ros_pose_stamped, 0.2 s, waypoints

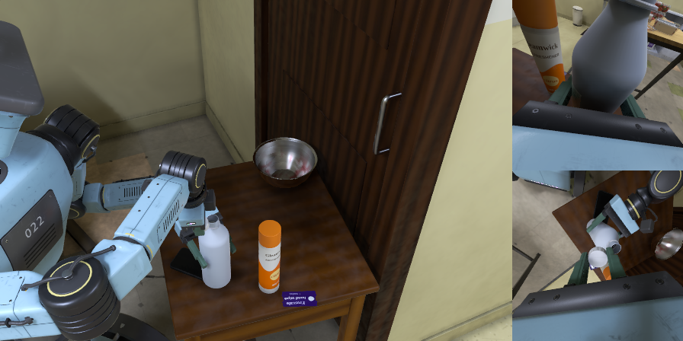R 322 226 965, -5 26 -96, -40 88 26, 32. L 331 279 795, 77 -53 -35, -57 -82 0, 72. Camera 727 -443 1818, -28 69 -67, 93 37 -1
right_pose: {position: {x: 0.3217, y: 0.2262, z: 0.9648}, orientation: {x: -0.206, y: 0.969, z: 0.134, w: 0.001}}
right_gripper: {position: 0.0320}
left_pose: {position: {x: 0.3307, y: 0.2787, z: 0.7946}, orientation: {x: 0.785, y: -0.246, z: 0.543, w: 0.167}}
left_gripper: {position: 0.0725}

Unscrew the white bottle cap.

right_pose: {position: {x: 0.3354, y: 0.2403, z: 0.9647}, orientation: {x: 0.080, y: 0.959, z: 0.260, w: -0.075}}
right_gripper: {position: 0.0003}
left_pose: {position: {x: 0.3498, y: 0.3626, z: 0.7961}, orientation: {x: 0.807, y: -0.159, z: 0.559, w: 0.108}}
left_gripper: {position: 0.0657}
